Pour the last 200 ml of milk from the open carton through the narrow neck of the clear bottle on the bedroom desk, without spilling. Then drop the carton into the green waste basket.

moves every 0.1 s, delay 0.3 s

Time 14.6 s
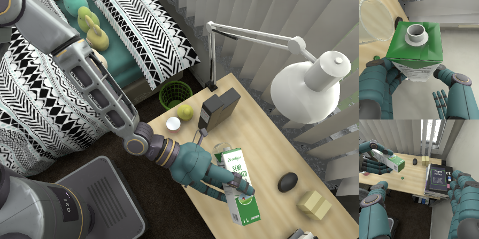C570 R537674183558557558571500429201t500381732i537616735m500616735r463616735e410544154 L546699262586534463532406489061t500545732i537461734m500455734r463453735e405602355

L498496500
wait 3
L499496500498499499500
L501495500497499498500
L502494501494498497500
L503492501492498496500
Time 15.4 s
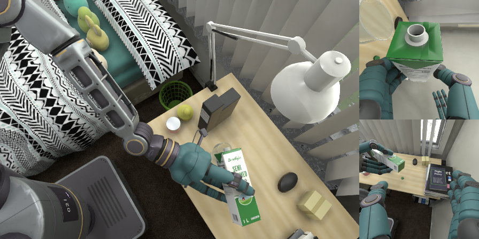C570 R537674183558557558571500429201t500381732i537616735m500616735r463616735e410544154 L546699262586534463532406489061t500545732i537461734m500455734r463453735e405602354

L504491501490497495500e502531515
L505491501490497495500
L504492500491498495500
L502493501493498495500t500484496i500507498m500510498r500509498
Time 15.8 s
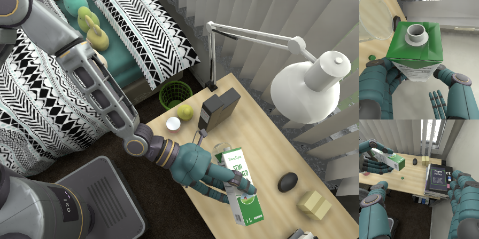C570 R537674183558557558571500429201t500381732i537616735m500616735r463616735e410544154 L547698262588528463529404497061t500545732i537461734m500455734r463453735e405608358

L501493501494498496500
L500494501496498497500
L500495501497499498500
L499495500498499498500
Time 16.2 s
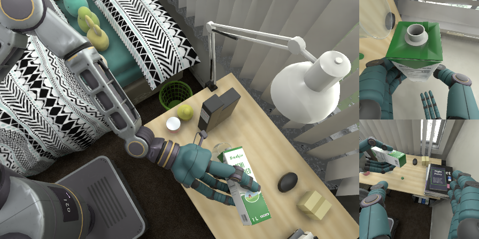C570 R537674183558557558571500429201t500381732i537616735m500616735r463616735e410545154 L550695262591518463523403510061t500544732i537461734m500455734r463453735e406620363

L499495500498499498500
L499496500498499498500
L500496501498499499500
L500496501498499499500
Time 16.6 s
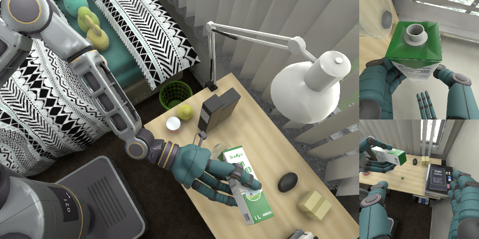C570 R537674183558557558571500429201t500381732i537616735m500616735r463616735e410545154 L551694262593513465520403515061t500544732i537461734m500454734r463453735e406625365

L499495501498499498500
L499496500498499498500
L499495500
L500494500499499499500
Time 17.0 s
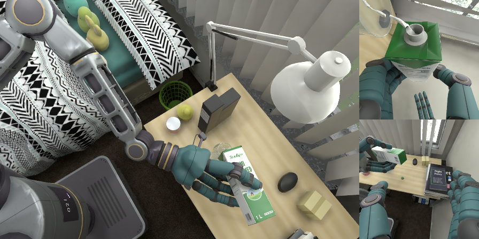C570 R537674183558557558571500429201t500381732i537616735m500616735r463616735e410545154 L551693262593510465518403519061t500544732i537461734m500454734r463453735e406628366

L500495501498499499500
L499496501498499498500
L499496501499499498500e503506499
L499496501499499499500e504503497
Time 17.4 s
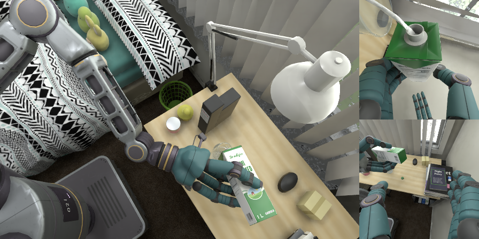C570 R537674183558557558571500429201t500381732i537616735m500616735r463616735e410545154 L551692263594508467516404521061t500544732i537461734m500454734r463453735e406631366

L499495501499499499500e503503498
L499496501498499499500e502507500
L499496501498499499500
L499496501499499499500
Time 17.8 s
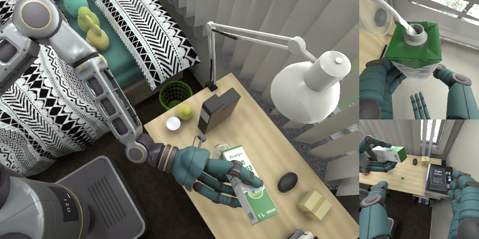C570 R537674183558557558571500429201t500381732i537616735m500616735r463616735e410544154 L552692263595505468513404524061t500544731i537461734m500454734r463453735e407633366

L499496502499499499500
L499496502499499498500
L499496502498499498500
L499496501498499499500
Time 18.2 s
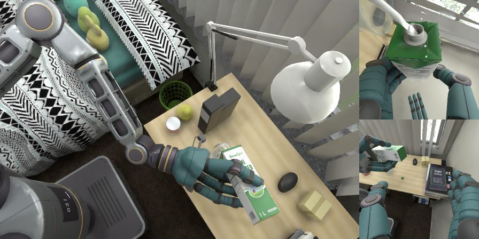C570 R537674183558557558571500429201t500381732i537616735m500616735r463616735e410544154 L552691263595503469511404527061t500544731i537461734m500454734r463453735e407636367

L499495501499499499500
L499495500499499499500
L499496501499498498500
L499496501498498498500
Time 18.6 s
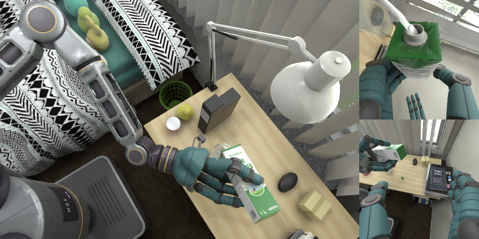C570 R537674183558557558571500429201t500381732i537616735m500616735r463616735e410544154 L552690264596500470509405530061t500544731i537461734m500454734r463453735e407639367

L499496501
L499495502498499499500
L499495502498499498500
L499496502498499498500
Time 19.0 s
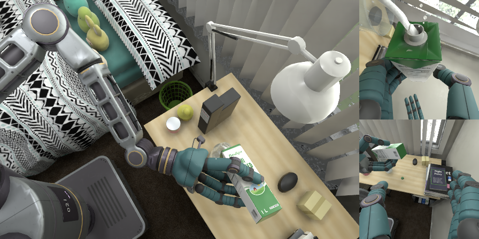C570 R537674183558557558571500429201t500381732i537616735m500616735r463616735e410544154 L552690264596497473507405532061t500544731i537461734m500454734r463453735e408641367

L499496502499499498500
L499495502499499498500
L499495502498498499500
L499496502498498499500
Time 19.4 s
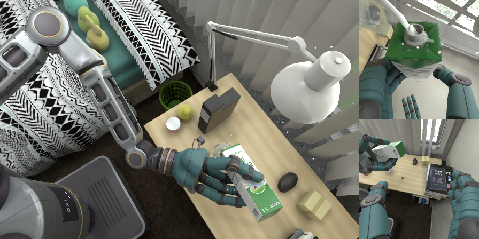C570 R536674183558557558571500429201t500381732i537616735m500616735r463616735e410544154 L553689265596494474504406535061t500544731i537461734m500454734r463453735e408645368

L499496501498499499500
L499496501498499498500
hold
hold
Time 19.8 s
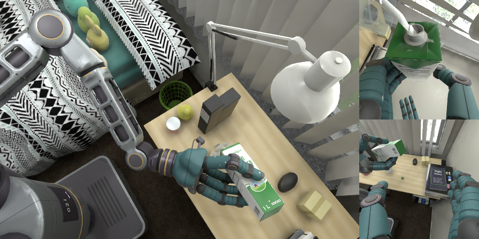C570 R537674183558557558571500429201t500381732i537616735m500616735r463616735e410544154 L553688266597492476502407538061t500544731i537461734m500454734r463453735e408647368

L499496501500499499500
L499496502499499499500
L499496502498499498500
L499495503497498498500e502510499
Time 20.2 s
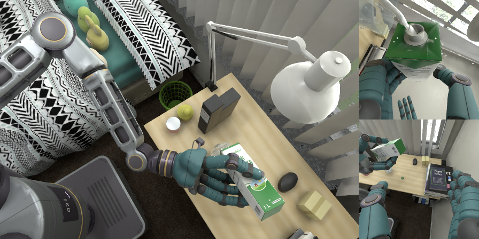C570 R537674183558557558571500429201t500381732i537616735m500616735r463616735e410544154 L553687266597490477500408539061t500544731i537461734m500454734r463453735e409650368

Re503501500 L498495503497498497500e503511497
L499494503497498497500e503510498
L499498503497498498500e503514497
R499496501500500500500 L499494502497498497500
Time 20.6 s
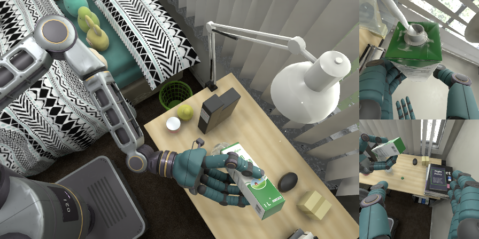C570 R536674183558557558571500429201t500381732i537616735m500616735r463616735e411544154 L553687267597487480497409542061t500544731i537461734m500454734r463453735e409653368

L499495502498498497500
L499495503498498497500
L499495503497498498500
R498498500 L498495503497498498500
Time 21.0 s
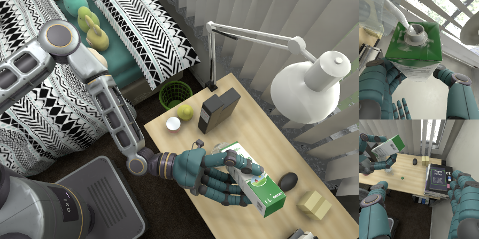C570 R537674183558557558571500429201t500381732i537616735m500616735r463616735e410544153 L553686268597483483492412546061t500544731i537461734m500454734r463453735e409657367

L498495503497498497500
L498496503497497497500
L499496504496497496500
L498495504496497496500e504517494
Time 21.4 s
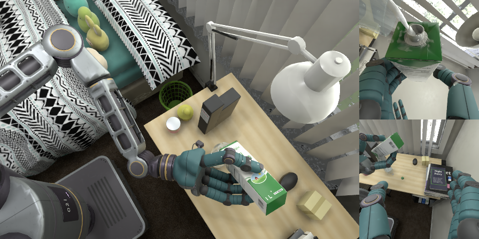C570 R537674183558557558571500429201t500381732i537616735m500616735r463616735e410544153 L553684269597479486488414549061t500544731i537461734m500454734r463453735e410661367

L498496505495497496500e505516493
L498494505496496495500
L499495505496496495500
L498495505495496495500
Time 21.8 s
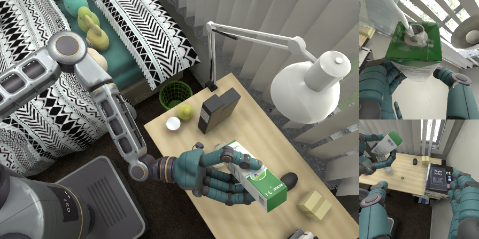C570 R537674183558557558571500429201t500381732i537616735m500616735r463616735e410544153 L553684271596474491482417553061t500544731i537461734m500454734r463453735e411668365

L498495505495497496500
L498495505495496496500
L498494506495496495500
L497496505495496494500
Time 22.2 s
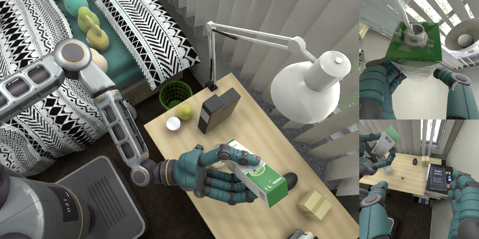C570 R537674183558557558571500429201t500381732i537616735m500616735r463616735e410544153 L553682273594467498474422557061t500544731i537461734m500454734r463453735e412674363

L497496506495495494500
L497496506495495494500
L496495506495495494500
L496495507494495494500
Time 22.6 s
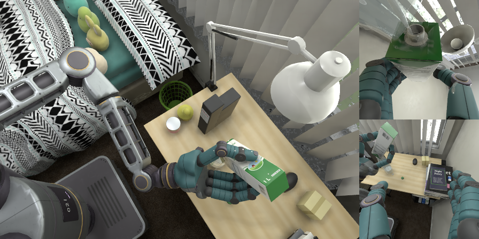C570 R537674183558557558571500429201t500381732i537616735m500616735r463616735e410544153 L552681276592461506466429561061t500544732i537461734m500454734r463453735e413682360

L496495507494495494500
L496495506494495494500
L496495506495495494500
L496495506495495493500
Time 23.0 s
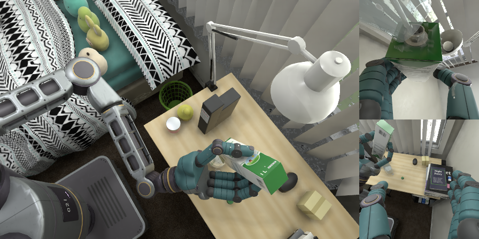C570 R537674183558557558571500429201t500381732i537616735m500616735r463616735e410544153 L551680279588455515456436564061t500544732i537461734m500454734r463453735e415689355

L495495507495494493500
L495495506494495494500
L495495506494495494500
L495495506495495494500
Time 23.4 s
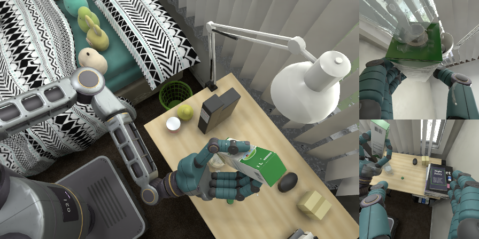C570 R536674183558557558571500429201t500381732i537616735m500616735r463616735e410544153 L550679281582449525447446565061t500544732i537461734m500454734r463453735e417696349

L495496506495495494500
L495495506495495494500
L496496504496496496500
L496496503498498497500
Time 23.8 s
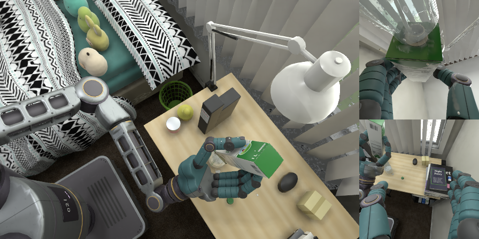C570 R536674183558557558571500429201t500381732i537616735m500616735r463616735e410544153 L548678284575444534438456565061t500544732i537461734m500454734r463453735e420702343

hold
hold
hold
hold
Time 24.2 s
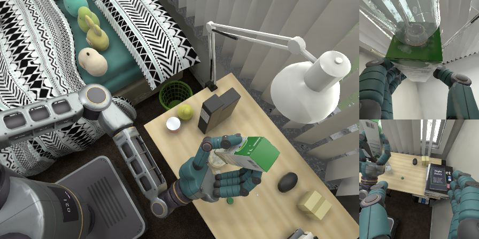C570 R537674183558557558571500429201t500381732i537616735m500616735r463616735e410544154 L547677286570441541432463563061t500544732i537461734m500455734r463453735e421705339

L499497500499499500500
hold
hold
hold
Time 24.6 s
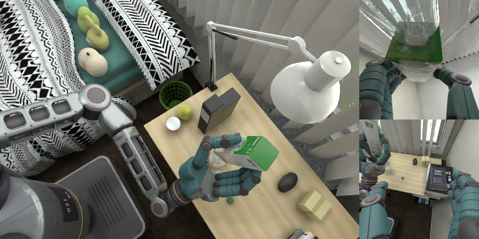C570 R537674183558557558571500429201t500381732i537616735m500616735r463616735e410544153 L546677286569441541432464563061t500544732i537461734m500455734r463453735e421705339

L499498499502502501500
L500498497503503503500
L502498496505505506500
L503498492507507508500
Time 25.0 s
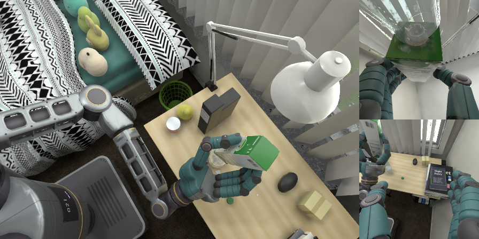C570 R537674183558557558571500429201t500381732i537616735m500616735r463616735e410544153 L546677286569441542431464563061t500544732i537461734m500455734r463453735e422706338

L504498491510509510500e492473527
L505498488511510512500
L505498489512511513500
L504499487512511513500
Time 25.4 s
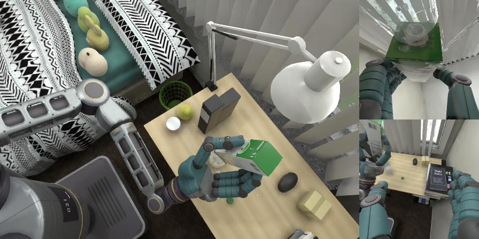C570 R537674183558557558571500429201t500381732i537616735m500616735r463616735e410544153 L548677284576444534438455565061t500544732i537461734m500455734r463453735e419702344

L503500488513511512500
L502501487513511512500
L501501488513510513500
L499501489513510513500
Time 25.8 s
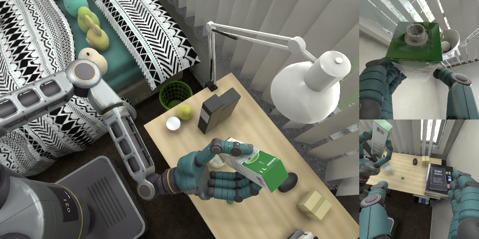C570 R536674183558557558571500429201t500381732i537616735m500616735r463616735e410544153 L551679278588455514457435563061t500544732i537461734m500454734r463453735e415688356

R498498500 L493501493513510513500e486443520
Re504501500 L486501500513510513500e479440522
Re502501500 L475500510513509514500e465449528
L466500518513508515500e451459533
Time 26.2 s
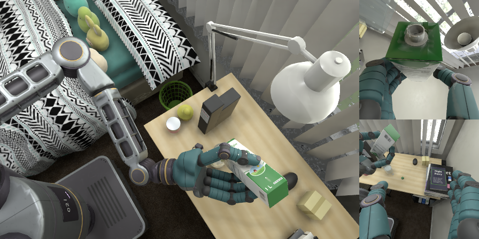C570 R537674183558557558571500429201t500381732i537616735m500616735r463616735e410544153 L552681272595471494478419554061t500544732i537461734m500454734r463453735e411670365

R498497501 L456500526512507515500e439465536
L451499530512507514500e433466533
L451501533513507513500e431466527
L454503534513506512500e435463519
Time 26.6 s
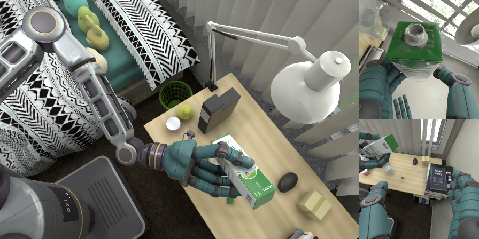C570 R536674183558557558571500429201t500381732i537616735m500616735r463616735e410544153 L544683274598492479501408540061t500544732i537461734m500454734r463453735e397649376

L458506537514505511500e441458511
R499497500 L462508541515505509500e449450501
L466512545517504507500
L469515547518503506500
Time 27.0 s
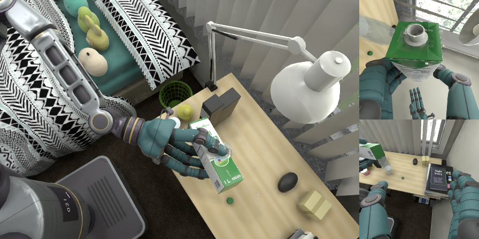C570 R536674183558557558571500429201t500381732i537616735m500616735r463616735e410545153 L525686287594517472523405522061t500544732i537461734m500454734r463453735e370633387

L470515547518503506500
L470515548518503506500
L469515548518503506500
L470515547518502507500
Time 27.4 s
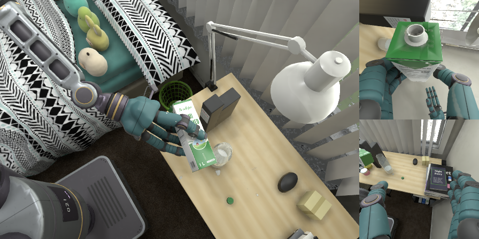C570 R536674183558557558571500429201t500381732i537616735m500616735r463616735e411545153 L510692304590534472534406498061t500544732i537461734m500454734r463453735e350613386

L470516548518502507500
L470515547519502506500
L469516548519502507500
L470516547518503507500
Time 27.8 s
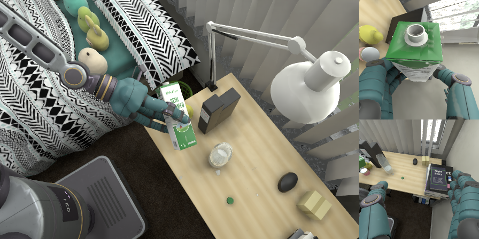C570 R536674183558557558571500429201t500381732i537616735m500616735r463616735e411544153 L497700322585547478541413474061t500544732i537461734m500454734r463453735e338597380

L471515547518503507500
L470516547518502507500e505470476
L470516546519502507500e510471476
L471517544518502506500e513476479
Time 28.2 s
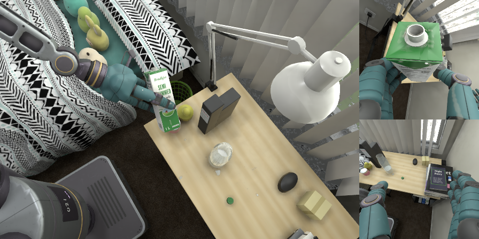C570 R536674183558557558571500429201t500381732i537616735m500616735r463616735e410544153 L484708341580559488546426451061t500544732i537461734m500454734r463453735e332584372

L473523539516501506500e518485486
L477529531514501505500e524495494
L483538521512500503500e531508504
L488546513510499501500
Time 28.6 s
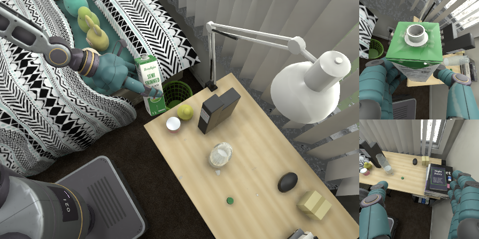C570 R536674183558557558571500429201t500381732i537616735m500616735r463616735e410544153 L472716360575567500549445432061t500544732i537461734m500454734r463453735e332576365

L492553505508498500500
L494555502506498500500
L495557499505498500500
L495557499505498500500
